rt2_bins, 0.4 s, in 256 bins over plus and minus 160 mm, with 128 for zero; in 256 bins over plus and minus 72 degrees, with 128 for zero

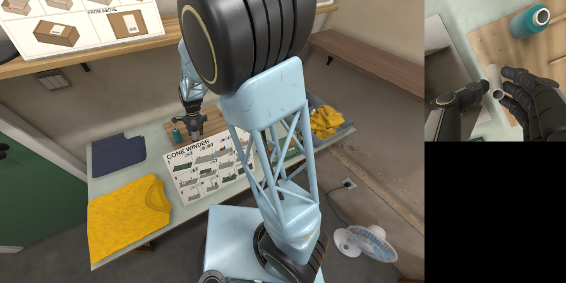R 539 345 923, 5 2 -100, 99 16 5, 22, tips 0 -23 175, 30 18 177, 0 23 179, -30 18 177. Base. Camera 13 210 1596, 59 5 -81, 9 -100 0

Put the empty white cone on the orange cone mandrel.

0 166 65 145 128 128 128 243 128 127 129 128 129 129 128 129 129 128 129 128 128 128 128
